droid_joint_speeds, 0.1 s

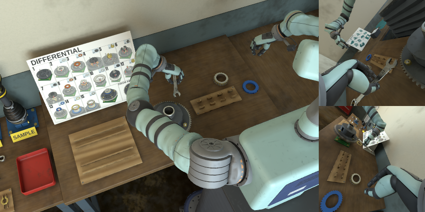R joints 52 73 -56 106 105 -55 0, 474 -230 203, 0 0 -100, 58 82 0, 0, tips 12 30 105, 13 48 106, 5 37 63. L joints 61 32 -54 54 136 -92 -61, 523 112 121, -2 -10 -99, 31 94 -10, 10, tips 13 -28 104, 17 -50 105, 3 -51 105. Torso joints 329. Base. Camera -171 445 1180, 49 -18 -85, -37 -93 -1

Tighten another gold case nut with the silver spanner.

[0.00, 0.00, 0.00, 0.01, -0.01, 0.00, 0.01, 1.00, 0.000, 0.000, 0.000, 0.000, 0.000, 0.000, 0.000, 0.000, 0.000, -0.01, -0.23, 0.03, -0.56, 0.07, -0.35, -0.52, 1.00, 0.000, 0.000, 0.000, 0.000, 0.000, 0.000, 0.000, 0.000, 0.000, 0.000, 0.000, 0.000, 0.00]
